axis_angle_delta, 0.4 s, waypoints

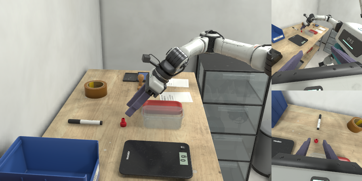R 440 -582 958, 46 -43 -78, -68 -73 0, 56. L 408 59 1158, -31 -82 -49, -94 19 29, 128. Camera 1008 134 1464, -58 -69 -43, -77 64 0

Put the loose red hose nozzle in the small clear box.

right position: 2.2 -2.1 -5.9; rotation: -0.03 -0.20 -0.98 0.5
left position: 0.0 0.0 0.0; rotation: -0.34 0.56 -0.75 0.1
